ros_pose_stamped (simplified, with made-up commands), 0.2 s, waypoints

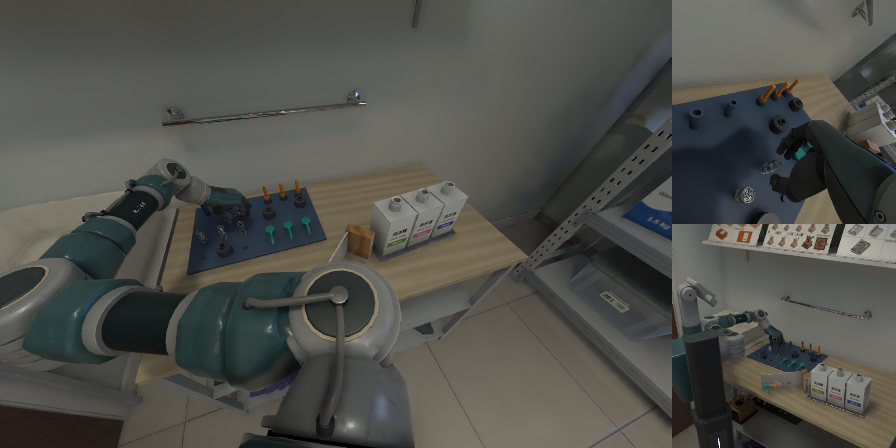R 424 -554 82, -1 1 -100, -66 -75 0, 29, tips 15 25 124, 23 68 125, 6 69 125, -10 40 66, -21 39 60. Base. Head -84 45. Camera 62 -85 564, 7 -70 -71, -99 -10 0
pose: {position: {x: 0.4241, y: -0.5542, z: 0.0823}, orientation: {x: -0.936, y: 0.352, z: 0.004, w: 0.002}}
gripper: {position: 0.0287}
thumb: {thumb_x: 0.0153, thumb_y: 0.0249, thumb_z: 0.1244}
index: {index_x: 0.0234, index_y: 0.0685, index_z: 0.1252}
middle: {middle_x: 0.0061, middle_y: 0.0687, middle_z: 0.1254}
ring: {ring_x: -0.0101, ring_y: 0.0401, ring_z: 0.0664}
little: {little_x: -0.0213, little_y: 0.0389, little_z: 0.0598}
base: {forward: 0.0000, left: 0.0000, turn_left: 0.000}
head: {pan: -1.467, tilt: 0.785}

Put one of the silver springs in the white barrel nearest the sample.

pose: {position: {x: 0.4223, y: -0.5545, z: 0.0825}, orientation: {x: -0.936, y: 0.352, z: 0.004, w: 0.002}}
gripper: {position: 0.0296}
thumb: {thumb_x: 0.0154, thumb_y: 0.0251, thumb_z: 0.1243}
index: {index_x: 0.0239, index_y: 0.0685, index_z: 0.1254}
middle: {middle_x: 0.0060, middle_y: 0.0689, middle_z: 0.1254}
ring: {ring_x: -0.0102, ring_y: 0.0400, ring_z: 0.0657}
little: {little_x: -0.0209, little_y: 0.0389, little_z: 0.0596}
base: {forward: -0.0003, left: -0.0001, turn_left: 0.000}
